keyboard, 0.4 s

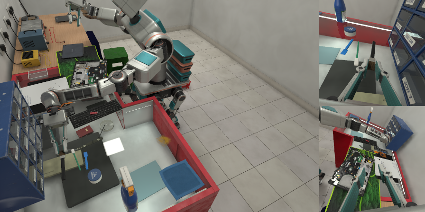R -538 489 1320, 16 54 -83, -70 -53 -48, 40. L -427 774 527, 33 46 -83, -93 0 -37, 21. Camera 1595, 2 68 73, 100 -3 0

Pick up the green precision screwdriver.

L> z14
